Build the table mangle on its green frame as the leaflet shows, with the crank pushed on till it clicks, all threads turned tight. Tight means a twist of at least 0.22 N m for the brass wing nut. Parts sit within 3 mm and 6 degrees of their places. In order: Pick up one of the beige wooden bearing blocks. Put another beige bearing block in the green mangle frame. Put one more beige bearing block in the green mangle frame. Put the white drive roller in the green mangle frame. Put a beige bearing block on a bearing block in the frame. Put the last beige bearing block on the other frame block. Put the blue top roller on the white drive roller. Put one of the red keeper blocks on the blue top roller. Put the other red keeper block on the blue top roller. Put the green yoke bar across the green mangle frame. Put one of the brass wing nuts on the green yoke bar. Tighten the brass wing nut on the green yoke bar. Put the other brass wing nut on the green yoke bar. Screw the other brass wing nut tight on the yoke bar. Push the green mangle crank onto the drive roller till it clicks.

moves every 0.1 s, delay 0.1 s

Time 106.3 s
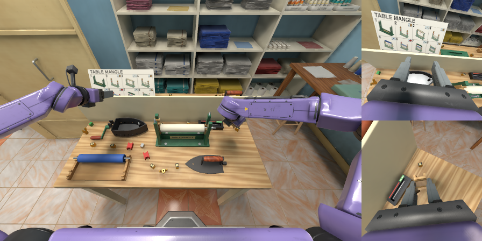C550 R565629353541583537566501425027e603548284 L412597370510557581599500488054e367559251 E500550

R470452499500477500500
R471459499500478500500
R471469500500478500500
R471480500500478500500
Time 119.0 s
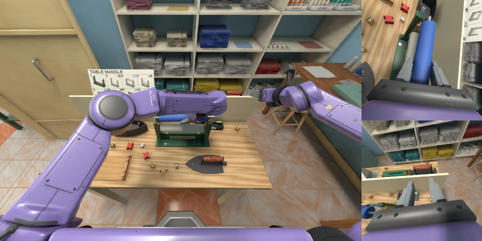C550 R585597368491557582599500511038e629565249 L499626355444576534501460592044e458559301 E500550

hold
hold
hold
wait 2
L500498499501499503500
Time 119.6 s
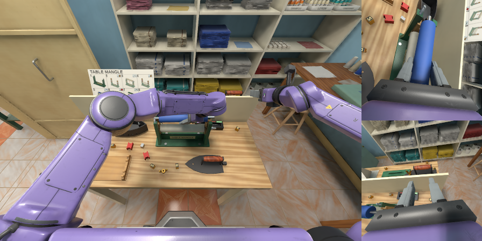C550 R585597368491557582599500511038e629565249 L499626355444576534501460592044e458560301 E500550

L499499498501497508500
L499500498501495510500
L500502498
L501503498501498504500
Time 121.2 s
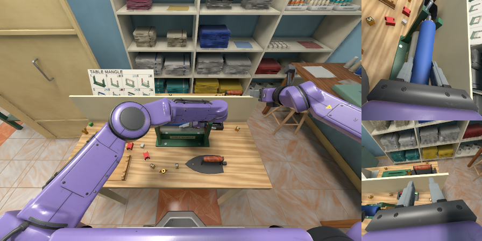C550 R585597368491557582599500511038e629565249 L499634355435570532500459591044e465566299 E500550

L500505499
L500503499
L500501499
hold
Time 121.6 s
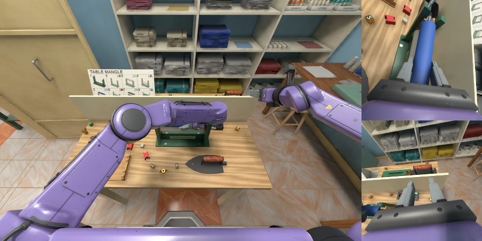C550 R585597368491557582599500511038e629565249 L499636355435570532500459591044e466568299 E500550

hold
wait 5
L499499499500500500511
hold
hold
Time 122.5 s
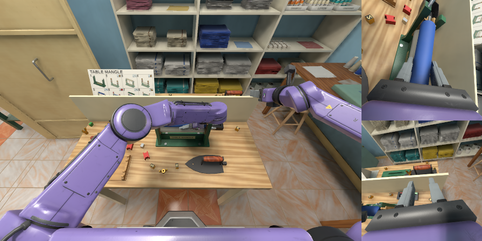C550 R585597369491557582599500511038e629565249 L499636355436570532500459591055e465567300 E500550

L500500499
hold
hold
hold
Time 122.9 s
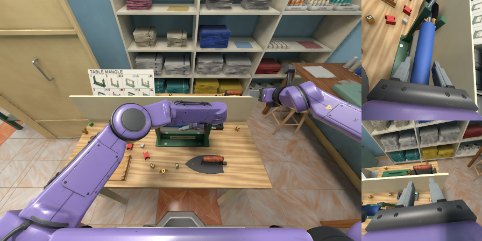C550 R585597368491557582599500511038e629565249 L499636355435570532500459591055e465567300 E500550

L506489495
L510478489
L507471482499505500500
L497473477497510501497
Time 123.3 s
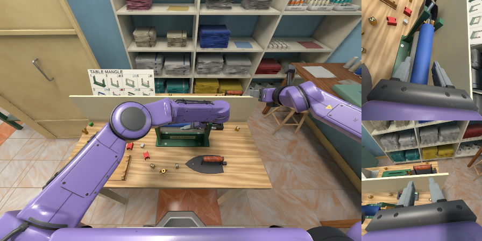C550 R585597368491557582599500511038e629565249 L501630352436570532502459591055e465563299 E500550

L482482475496515503500
L470491476495518503500
L463498477495520504500
L461500477495521504497
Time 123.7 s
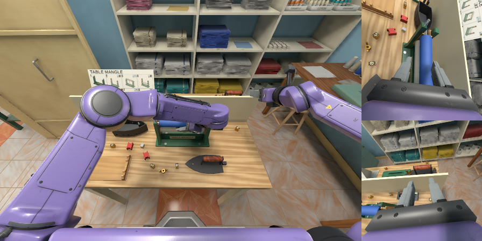C550 R585597369491557582599500511038e629565249 L493625344441569542521464591052e452553301 E500550

L461502478495522504500
L461503479495522504500e452480496
L460506482495522505500
L460509485496521505500
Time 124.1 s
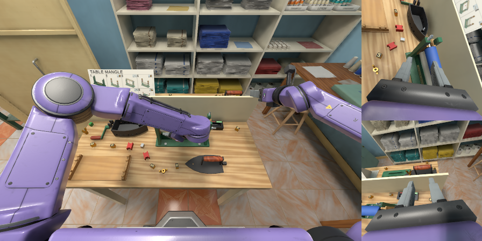C550 R585597369491557582599500511038e629565249 L480626337451569553546470583049e435546301 E500550

L460512489496521506500
L461514493497521506497
L461517496497521506500
L461518499498521506500
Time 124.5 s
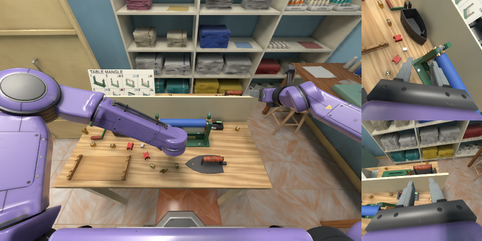C550 R585597368491557582599500511038e629565249 L465632334462568562570478567046e420544298 E500550

L461521501499521506500
L461523503500522506500
L461524504500522507500
L461524504500521507500
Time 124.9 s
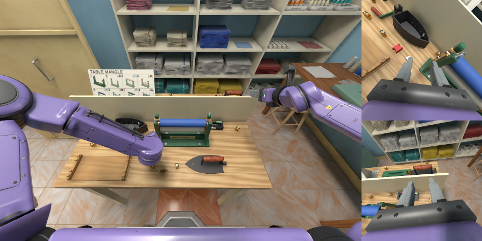C550 R585597368491557582599500511038e629565249 L453639335473566570585483550046e407545293 E500550

L461524504500521507500
L461525505500521507500
L461525504500522507500e466507478
R500500500 L461525504500522507500e466507476
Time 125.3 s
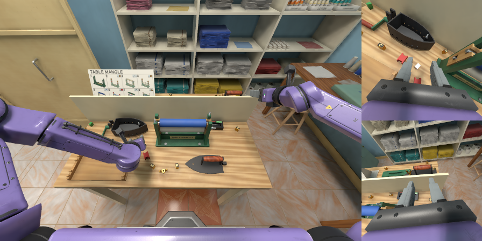C550 R585597368491557582599500511038e629565249 L439647337486564575596491526046e394547287 E500550

L461525504500521506500e468508475
L462525503499520506500
L470521503499516505500
L479517502500512504500
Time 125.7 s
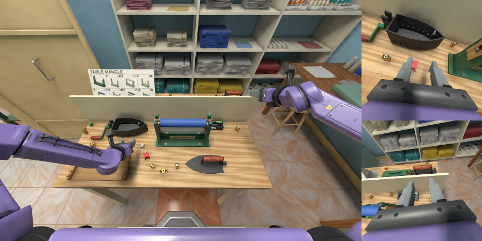C550 R585597369491557582599500511038e629565249 L427656339500564577600498502046e384550279 E500550

L489510502
L495505501500503501500
hold
hold
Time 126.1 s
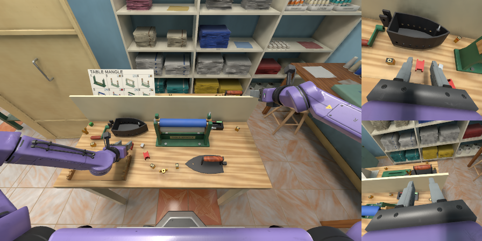C550 R585597369491557582599500511038e629565249 L424658339503564576600500496046e382552277 E500550

hold
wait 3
L501500501
hold
hold
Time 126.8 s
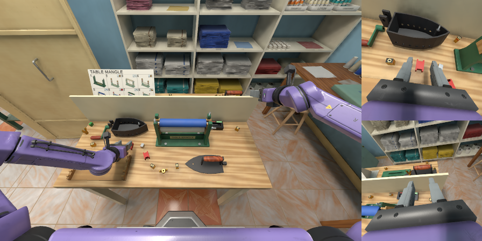C550 R585597369491557582599500511038e629565249 L424658339503564576600500496046e382552277 E500550

hold
L500509504
L500518509
L500526513
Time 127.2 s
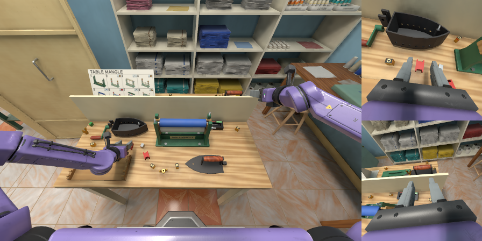C550 R585597369491557582599500511038e629565250 L424661341503564576600500496046e383554279 E500550

L500527514
L500524512
L500519510
L500512506
